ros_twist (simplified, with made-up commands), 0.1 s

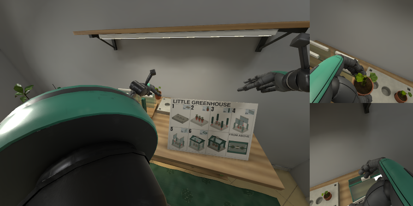R 588 227 368, -12 73 -67, 99 15 -1, 66, tips 15 6 124, 24 87 126, 6 87 125, -10 40 66, -22 39 60. L 367 581 230, 72 -7 -69, -10 -100 0, 39, tips 15 -19 124, 24 -72 126, 7 -73 126, -10 -43 56, -22 -42 51. Base. Head 60 35. Camera 64 76 586, 39 70 -60, 86 -51 -4

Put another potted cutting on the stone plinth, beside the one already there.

right_twist: {linear: {x: 0.000, y: 0.000, z: 0.000}, angular: {x: 0.00, y: 0.00, z: 0.00}}
right_gripper: {position: 0.066}
right_thumb: {thumb_x: 0.000, thumb_y: 0.000, thumb_z: 0.000}
right_index: {index_x: 0.000, index_y: 0.000, index_z: 0.000}
right_middle: {middle_x: 0.000, middle_y: 0.000, middle_z: 0.000}
right_ring: {ring_x: 0.000, ring_y: 0.000, ring_z: 0.000}
right_little: {little_x: 0.000, little_y: 0.000, little_z: 0.000}
left_twist: {linear: {x: 0.230, y: -0.050, z: 0.002}, angular: {x: 0.01, y: 0.01, z: -0.26}}
left_gripper: {position: 0.024}
left_thumb: {thumb_x: 0.000, thumb_y: 0.000, thumb_z: 0.000}
left_index: {index_x: 0.000, index_y: 0.000, index_z: 0.000}
left_middle: {middle_x: 0.000, middle_y: 0.000, middle_z: 0.000}
left_ring: {ring_x: 0.000, ring_y: 0.000, ring_z: 0.000}
left_little: {little_x: 0.000, little_y: 0.000, little_z: 0.000}
cmd_vel: {linear: {x: 0.000, y: 0.000}, angular: {z: 0.00}}
head: {pan: 0.00, tilt: 0.00}
